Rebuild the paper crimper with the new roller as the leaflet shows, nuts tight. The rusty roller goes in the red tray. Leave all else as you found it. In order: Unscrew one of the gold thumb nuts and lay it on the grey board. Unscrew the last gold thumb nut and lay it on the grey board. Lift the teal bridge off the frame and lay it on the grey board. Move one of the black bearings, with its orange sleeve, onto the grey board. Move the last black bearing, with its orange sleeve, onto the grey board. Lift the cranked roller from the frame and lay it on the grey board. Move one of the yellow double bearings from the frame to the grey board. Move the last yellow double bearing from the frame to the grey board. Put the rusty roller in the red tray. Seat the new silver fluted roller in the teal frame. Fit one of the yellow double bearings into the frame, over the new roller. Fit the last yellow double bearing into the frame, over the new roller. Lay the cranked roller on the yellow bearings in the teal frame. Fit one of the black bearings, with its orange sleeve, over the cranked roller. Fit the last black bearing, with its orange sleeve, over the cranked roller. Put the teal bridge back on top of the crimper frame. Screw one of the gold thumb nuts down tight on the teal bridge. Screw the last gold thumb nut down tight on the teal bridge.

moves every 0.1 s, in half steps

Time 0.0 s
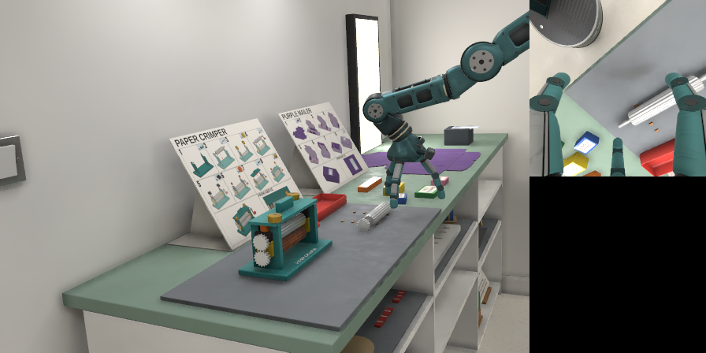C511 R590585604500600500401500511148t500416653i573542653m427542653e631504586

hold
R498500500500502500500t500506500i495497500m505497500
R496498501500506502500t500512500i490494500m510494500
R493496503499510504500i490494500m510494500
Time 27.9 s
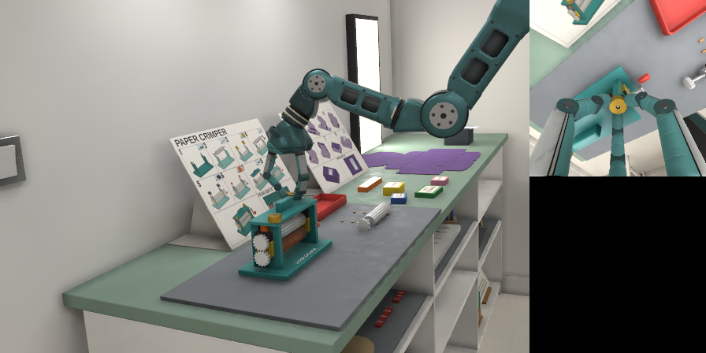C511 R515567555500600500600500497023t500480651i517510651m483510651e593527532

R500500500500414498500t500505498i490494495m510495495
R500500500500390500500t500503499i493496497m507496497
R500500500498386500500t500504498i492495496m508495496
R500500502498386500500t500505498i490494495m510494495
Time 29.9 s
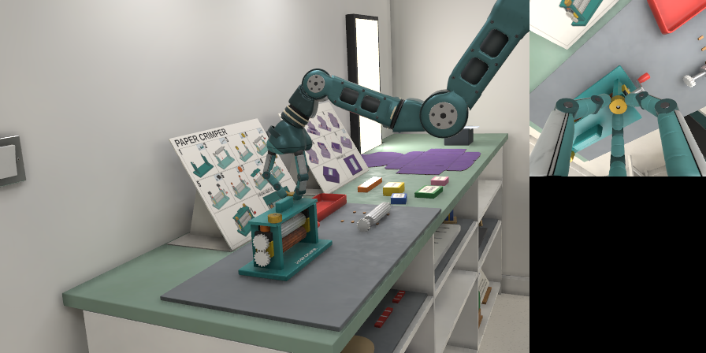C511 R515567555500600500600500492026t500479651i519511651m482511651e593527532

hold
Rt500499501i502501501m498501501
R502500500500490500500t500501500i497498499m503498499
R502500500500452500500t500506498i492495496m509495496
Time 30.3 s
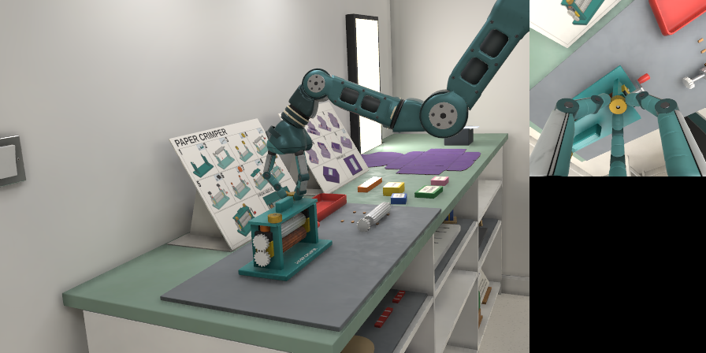C511 R515567555500600500600500498026t500479652i518511651m482510651e593527532

R502500500500414498500
R500500500498392500500i492495497m507496497
R498500502498386500500t500507497i491495496m507496497
R498500502498386500500t500508497i490494496m509495496
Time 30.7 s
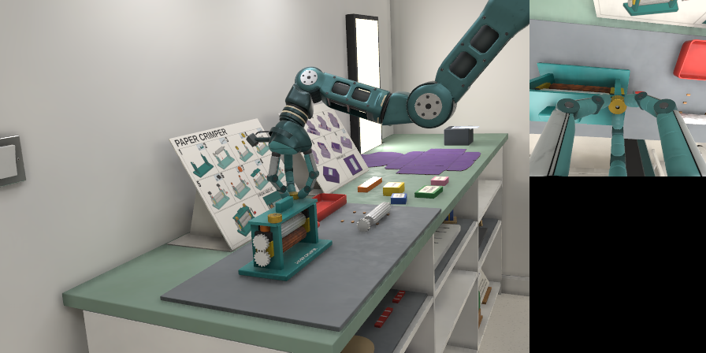C511 R515567555500600500581500559023t500480651i517510651m484509651e588522539

R498500500500386500500i490494495
R498500500500386500500
R498500500498392500500t500506498i492495497m507496497
R498500500498430500500t500502499i497498499m502499499
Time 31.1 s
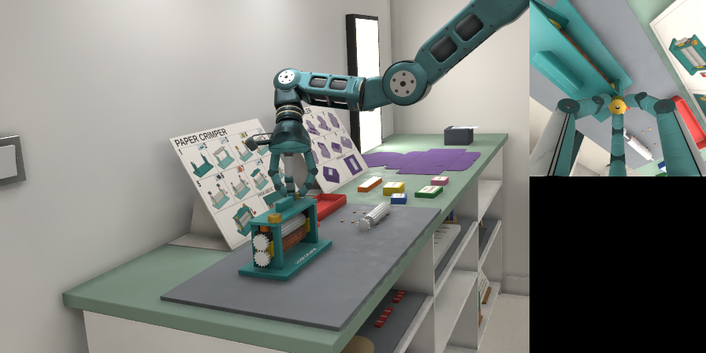C511 R515567555500600500515500599022t500480651i517510651m484509651e578511544

R500500500500478500500t500499500i501500500m499500500
R500500500502538500500
R500500500502586498500
R500500500500612500500
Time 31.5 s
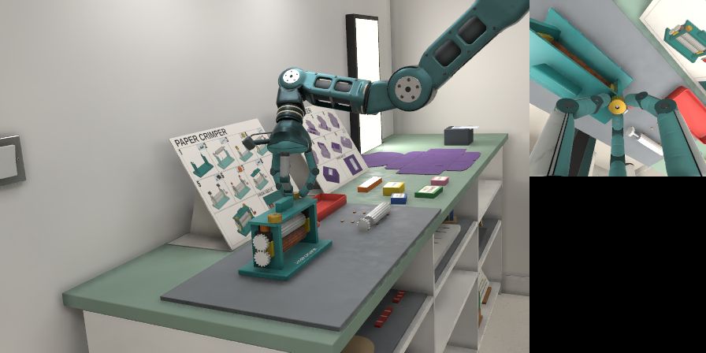C511 R515567555500600501540499592026t500478652i518510651m482511651e580514544

R500500498500616500500
R500502498500616500500
R500500500500616500500
R500500500500616502500
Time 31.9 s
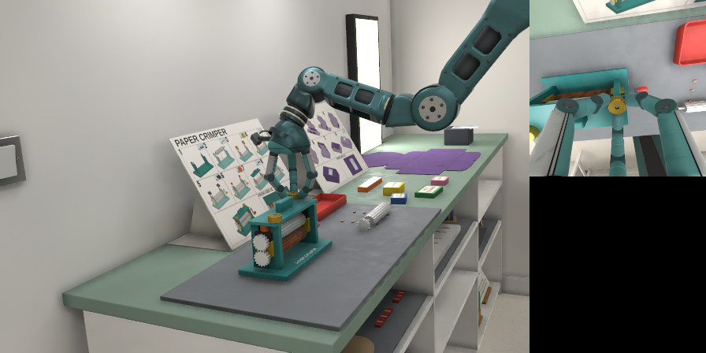C511 R515567555501600500595499532026t500478652i518511651m482510651e590524537

R498500498502606502500t500498501i500500501m498501501
R498500498502566500500t500501500m501500500
R500500500500518500500t500505499i495497498m506497498
R502502500500458500500t500509496i489494494m512493494
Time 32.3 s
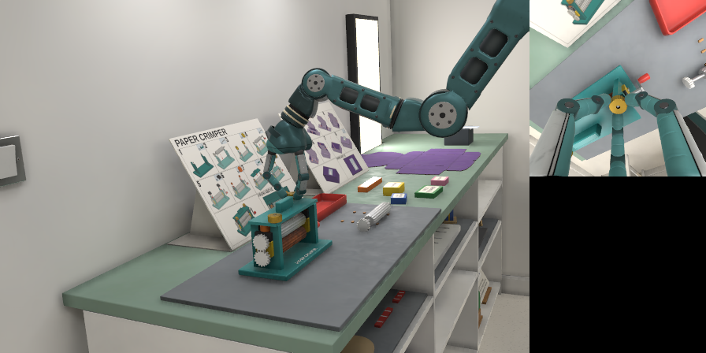C511 R515567555500600500600500495026t500479652i518511652m482511652e592526533

R502502500500414500500t500509496i488493494m512493494
R500500500500392500500t500509497m512493495
R500500500500386500500t500509497
R500500500500384500500
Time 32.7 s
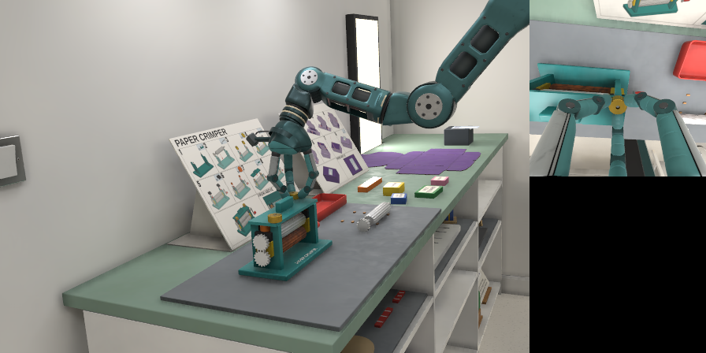C511 R515567555500600501574500567022t500481651i517510651m483510651e588522538

R500500500498386500500
R500500502498386498500
R500500502498392500500t500506497i492495496m509495496
R500500500498430500500t500502499i497498499m503498499
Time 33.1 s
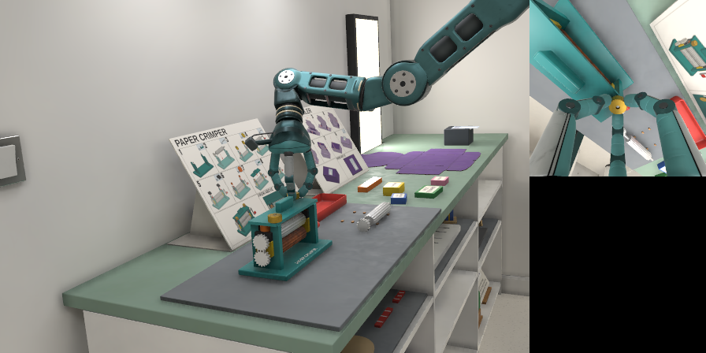C511 R515567555499600500507500600023t500480652i517510651m483510651e578511544

R500500500500478500500t500499500i501500500m499500500
R500500500500538498500t500499500i501501500m499501500
R500502500500586500500t500499500i501501500
R500500500500612500500
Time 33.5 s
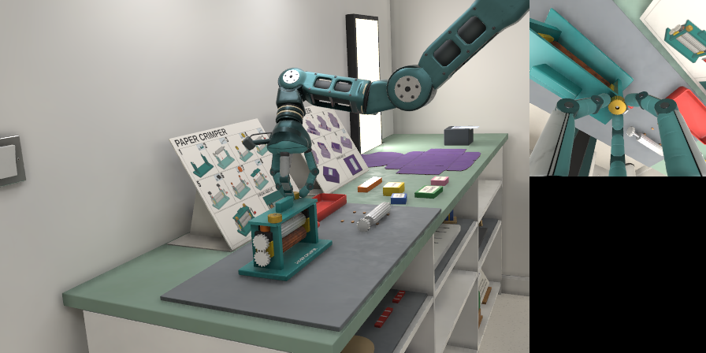C511 R515567555500600500540500592026t500478652i519511651m482511652e580513544

R500500498500616500500
R500500498502616500500
R500500498502616500500i499500500
R500500500500616500500
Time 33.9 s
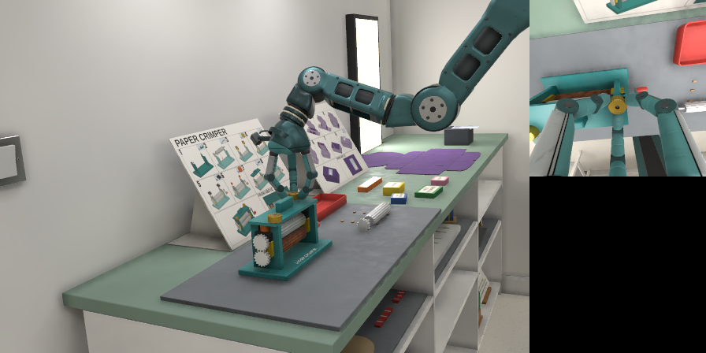C511 R515567555501600500595499532027t500478652i518511651m481511652e590524537

R500500500500606502500t500499501i500500501m501499501
R498500498502566502500t500501500i499500500m502499500
R498500498502518500500t500505498i494497497m507496497
R500500500500458498500t500510496i489493495m512493494
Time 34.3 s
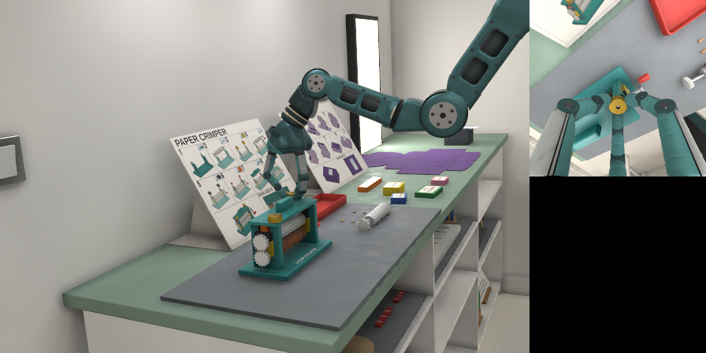C511 R515567555500600500600500495025t500479652i518511652m482510652e592527533

R500500500500414500500t500508497i490494495m510494495
R500500500500390500500
R500500500498386500500t500507497i489494495m510494495
R500500502498384500500
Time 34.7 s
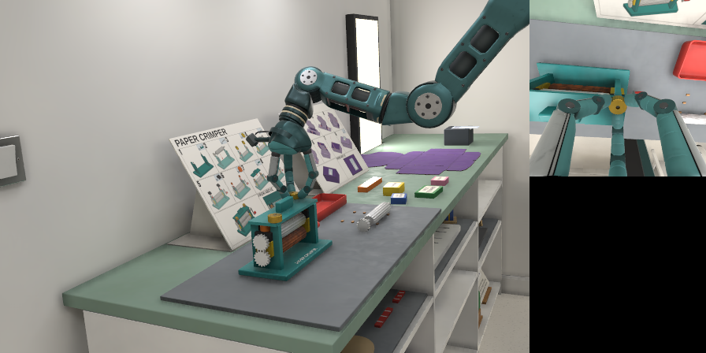C511 R515567555500600501574499567023t500481651i517510651m484509651e588522538

R500500502498386500500
R500500500498386500500
R500498500498394500500t500506497i492495496m508495496
R500498500498428500500t500502499i497498499m503498499
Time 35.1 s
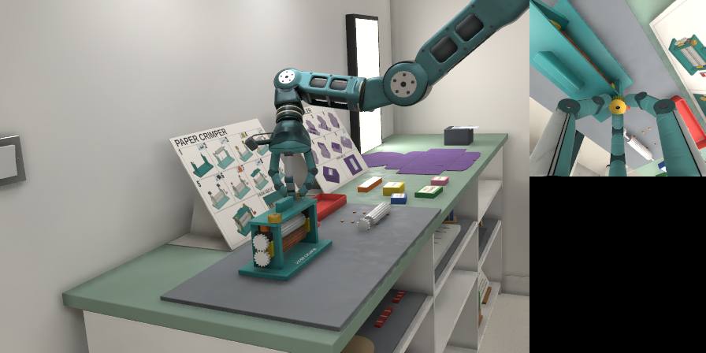C511 R515567555499600500508500600023t500480651i517510651m484510651e578511544

R500498500500476500500t500499500i501500500m499500500
R500500500500538498500t500499500i501501500m499501500
R500500500500588498500t500499500
R500500500500612500500
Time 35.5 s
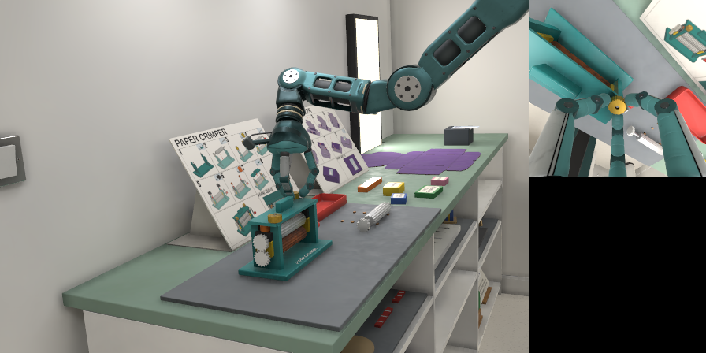C511 R515567555501600500541499591026t500478652i519511651m482511652e580513544

R500500500500616502500
R500500498500616502500
R500500498500614500500
R500500498500614500500
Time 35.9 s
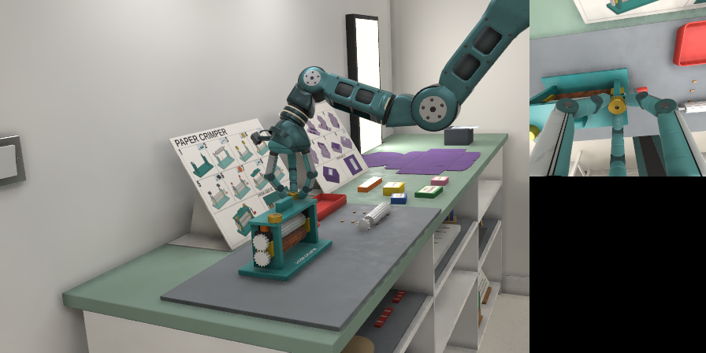C511 R515567555500600500594500533027t500478652i519511651m481511652e590524537

R498500498500608500500
R498500498502570502500
hold
R500502500500504500500
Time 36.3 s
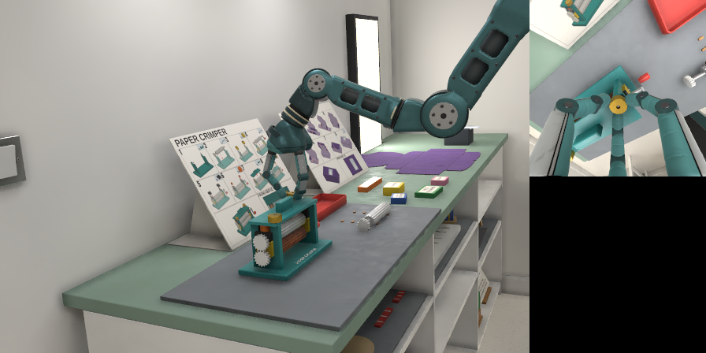C511 R515567555499600500600501492027t500478652i519511651m481511652e593527532

hold
Rm501499499
Rt500501501i500500501m499501500
Rt500500501i499500500m501499500
R502500500500490498500t500503499i495497498m506497498
